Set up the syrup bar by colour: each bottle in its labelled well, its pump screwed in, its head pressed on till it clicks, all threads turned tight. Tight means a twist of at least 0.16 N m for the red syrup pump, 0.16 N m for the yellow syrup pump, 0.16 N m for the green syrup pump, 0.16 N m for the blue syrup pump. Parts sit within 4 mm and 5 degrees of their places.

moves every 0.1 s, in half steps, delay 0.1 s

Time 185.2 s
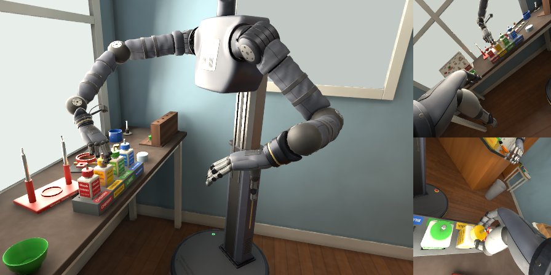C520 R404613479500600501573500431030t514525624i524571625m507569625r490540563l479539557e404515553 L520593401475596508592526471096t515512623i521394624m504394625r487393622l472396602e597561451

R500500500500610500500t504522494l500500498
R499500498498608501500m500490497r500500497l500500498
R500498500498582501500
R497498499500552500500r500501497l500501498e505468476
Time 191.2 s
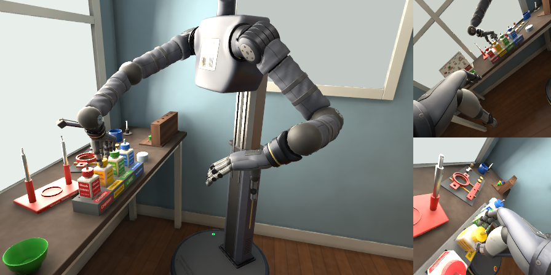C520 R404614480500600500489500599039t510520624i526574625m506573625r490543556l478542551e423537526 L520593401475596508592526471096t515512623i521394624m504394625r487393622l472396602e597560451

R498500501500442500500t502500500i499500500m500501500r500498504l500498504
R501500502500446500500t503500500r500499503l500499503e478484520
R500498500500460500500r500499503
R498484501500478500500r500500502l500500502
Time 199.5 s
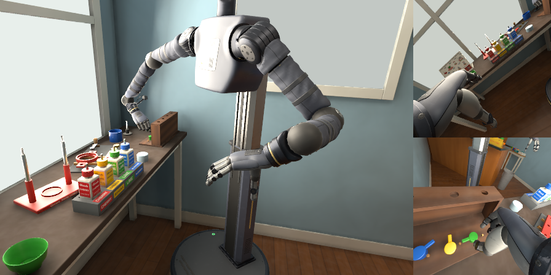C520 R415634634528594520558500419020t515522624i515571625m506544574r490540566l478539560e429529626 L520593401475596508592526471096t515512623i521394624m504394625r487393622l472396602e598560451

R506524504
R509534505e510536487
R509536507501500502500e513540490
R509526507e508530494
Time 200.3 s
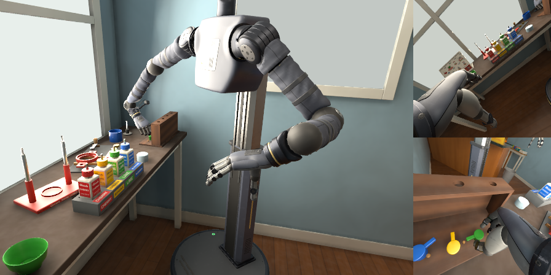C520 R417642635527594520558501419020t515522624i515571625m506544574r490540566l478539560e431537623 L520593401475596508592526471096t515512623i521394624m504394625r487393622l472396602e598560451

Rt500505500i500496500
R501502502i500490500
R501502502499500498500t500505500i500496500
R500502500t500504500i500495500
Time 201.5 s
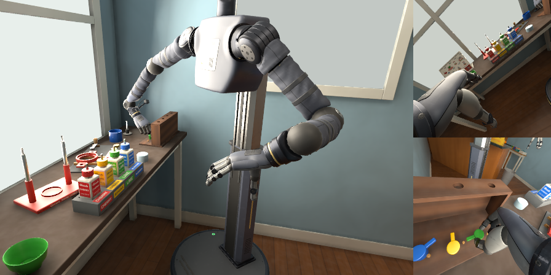C520 R417638635528594520558500419011t515528624i516563625m506544569r490540561l479540555e431534625 L520593401475597508592526471096t515512623i521394624m504394625r487393622l472396602e598560451

R494460496
R497476499t501512497m500500497r500501497l500501498
hold
R500500500m500500497l500501498
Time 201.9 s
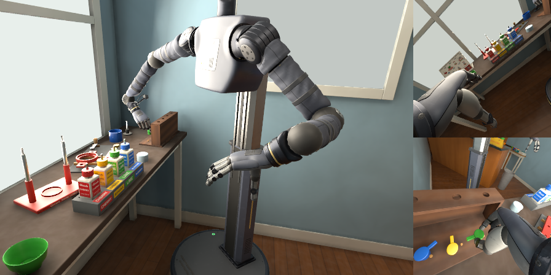C520 R416633635528594520558500419011t515528624i515564625m506544566r491541558l479540553e431528628 L521593401475596508592526471096t515512623i521394624m504394625r487393622l472396602e598560451

R500500500m500500497r499501498
R499496498
R497478493
R490458482500504500500m500501499r500502499l500501499
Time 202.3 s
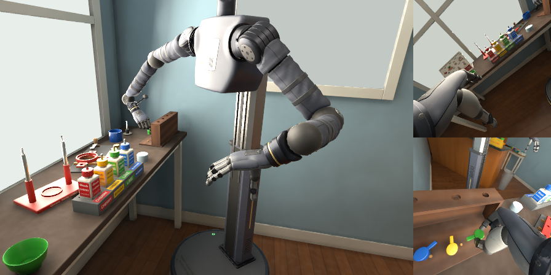C520 R416631634528594520558500419011t515528624i515564625m506544563r490541556l478541552e431526629 L520593401475597508592526471096t515512623i521394624m504394625r487393622l472396602e598560451

R476442454500516500500
R465440424500530500500
R459450400498538501500
R458462388498540501500
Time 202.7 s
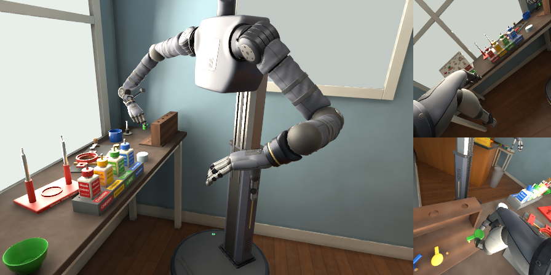C520 R409619619531594514542500409011t515528624i515564625m506545562r490543556l478542551e433518633 L521593401475596508592526471096t515512623i521394624m504394625r487393622l472396602e598560451

R461470384500544500500
R466474382500546500500
R472474379500546500500
R478472379498544501500
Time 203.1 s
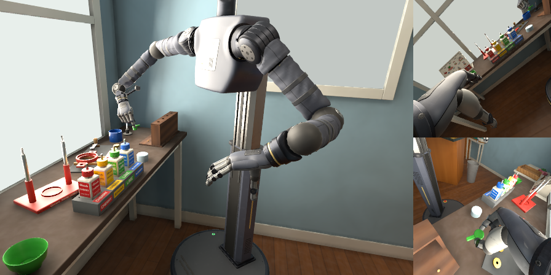C520 R402613593534594504510501401011t515528624i515564625m506545562r490543556l478542551e433515634 L520593401475597508592526471096t515512623i521394624m504394625r487393622l472396602e598560451

R482472379498542501500
R489474378500542500500
R492474377500540500500
R496472375498540501500
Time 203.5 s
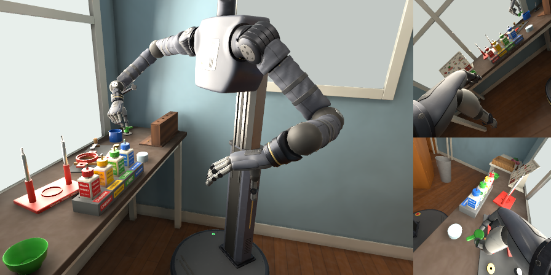C520 R399607566533594494480501402011t515528624i515564625m506545562r490543556l478542551e432515633 L520593401475597508592526471096t515512623i521394624m504394625r487393622l472396602e598560451

R501474377498542501500
R505476382500542500500e476498480
R508478403500534500500
R509482424498528501500
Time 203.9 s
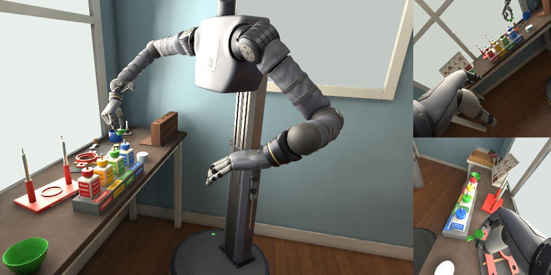C520 R399602541530594485453500412011t515528624i515564625m506545562r490543556l478542551e428515629 L520593401475596508592526471096t515512623i521394624m504394625r487393622l472396602e598560451

R512488436499526498500
R512486438499524498500e482512478
R514486437500524500500e489530481
R516488436500526500500e493544479
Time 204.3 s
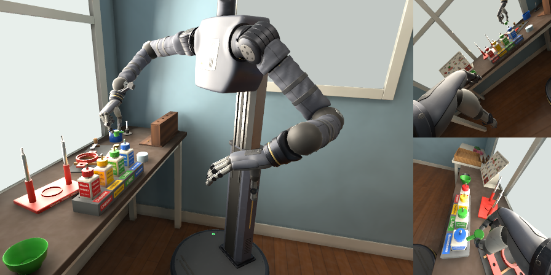C520 R402599527527594479439500421011t515528624i515564625m506545562r490543556l478542551e424518625 L520593401475597508592526471096t515512623i521394624m504394625r487393622l472396602e598560451

R515488435500528500500e491546475
R519486422501530502500
R524486405501534502500
R520496415498532501500
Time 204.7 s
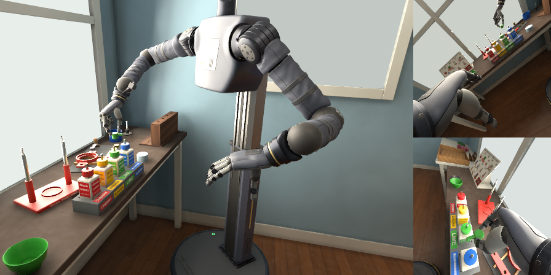C520 R407596510522594474423500436011t515528624i515564625m506545562r490543556l478542551e421530616 L521593401475597508592526471096t515512623i521394624m504394625r487393622l472396602e598560451

R512514447498522501500
R508520477500510500500
R502510495500504500500
hold
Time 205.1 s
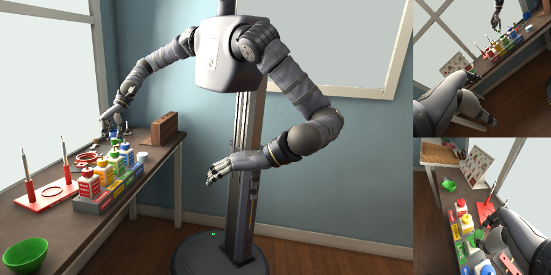C520 R408599502519594471417500445011t515528624i515564625m506545562r490543556l478542551e420538609 L520593401475596508592526471096t515512623i521394624m504394625r487393622l472396602e598560451

hold
R500502500
R498506501
R497508503
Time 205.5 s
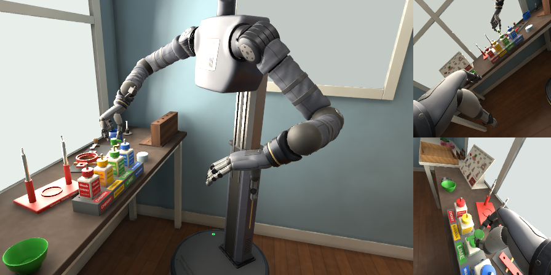C520 R408599502519594471416500445011t515528624i515564625m506545562r490543556l478542551e420538609 L520593401475596508592526471096t515512623i521394624m504394625r487393622l472396602e598560451

R497510503
R499512503
R500512500
R500512500
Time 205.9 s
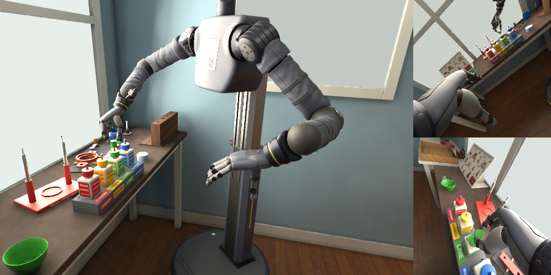C520 R408601503519594471417500445011t515528624i515564625m506545562r490543556l478542551e421539609 L520593401475596508592526471096t515512623i521394624m504394625r487393622l472396602e598560451

R500510500
hold
hold
R498512501t499514496i502486495
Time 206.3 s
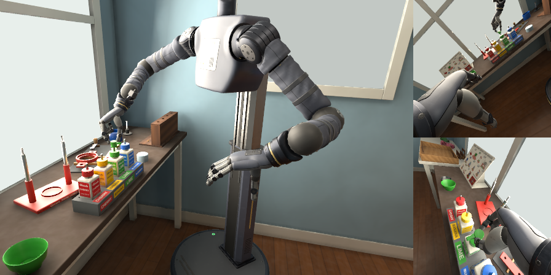C520 R408602502519594471417500445011t516528624i515564625m506545562r490543556l478542551e421539609 L521593401475596508592526471096t515512623i521394624m504394625r487393622l472396602e598560451

R500516500t500517495i503483494
R501520502t500518495
R499520503t500518495
R499520503i502484495
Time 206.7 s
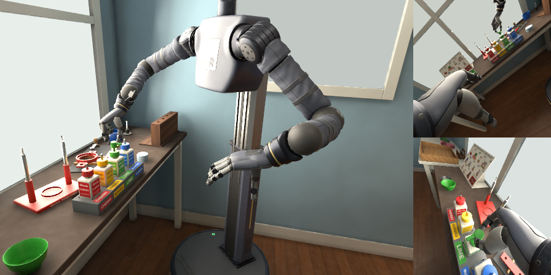C520 R408603502518594471417499445011t516527624i516563625m506545562r490543556l478542551e421539609 L521593401475596508592526471096t515512623i521394624m504394625r487393622l472396602e598560451

hold
hold
R500508500t500516496i502486496
R501502502
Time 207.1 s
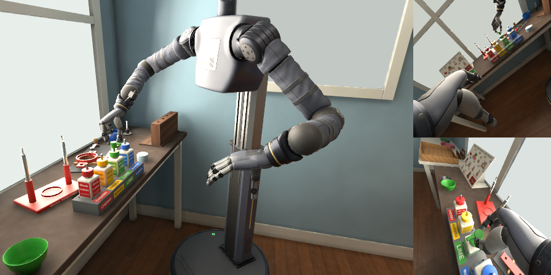C520 R408603502519594471417500445011t515528624i515563625m506545562r490543556l478542551e421539609 L521593401475596508592526471096t515512623i521394624m504394625r487393622l472396602e598560451

R500500500t500514496i502487496
Ri502487496
Rt500513497i502488496
hold
